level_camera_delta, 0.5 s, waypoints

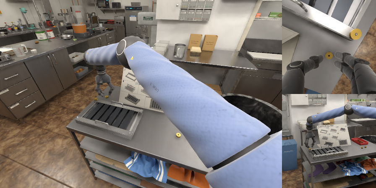R -288 587 827, 0 100 0, -100 0 -4, 32, tips 0 -28 177, 15 26 178, -15 26 178. Head -9 35. Camera 634, 0 58 81, 100 0 0

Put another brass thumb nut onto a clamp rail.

R500518497500500500500t500500500i500500500m500500500
